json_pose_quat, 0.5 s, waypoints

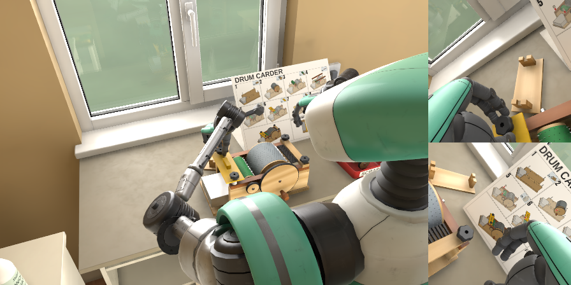R 597 -236 1013, -1 0 -100, 90 44 -1, 36, tips 15 22 125, 24 72 125, 6 73 125, -10 40 66, -21 39 60. L 605 75 992, 0 1 -100, -99 -15 0, 21, tips 18 -28 124, 25 -65 126, 5 -63 125, -10 -42 56, -22 -42 51. Base. Camera -215 331 1655, 77 -22 -59, -31 -95 -5
{"right": {"position": [0.597, -0.236, 1.013], "rotation": [0.006, -0.531, -0.847, 0.004], "gripper": 0.036, "thumb": [0.015, 0.022, 0.125], "index": [0.024, 0.072, 0.125], "middle": [0.006, 0.073, 0.125], "ring": [-0.010, 0.040, 0.066], "little": [-0.021, 0.039, 0.060]}, "left": {"position": [0.605, 0.075, 0.992], "rotation": [0.005, -0.758, 0.652, 0.005], "gripper": 0.021, "thumb": [0.018, -0.028, 0.124], "index": [0.025, -0.065, 0.126], "middle": [0.005, -0.063, 0.125], "ring": [-0.010, -0.042, 0.056], "little": [-0.022, -0.042, 0.051]}, "base": [0.000, 0.000, 0.000]}

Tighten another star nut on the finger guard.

{"right": {"position": [0.596, -0.236, 1.013], "middle": [0.007, 0.073, 0.125]}, "left": {"position": [0.604, 0.075, 0.992], "rotation": [0.005, -0.757, 0.653, 0.005], "gripper": 0.039, "thumb": [0.016, -0.021, 0.124], "index": [0.023, -0.073, 0.125], "middle": [0.006, -0.074, 0.125], "ring": [-0.010, -0.041, 0.060], "little": [-0.021, -0.039, 0.056]}}
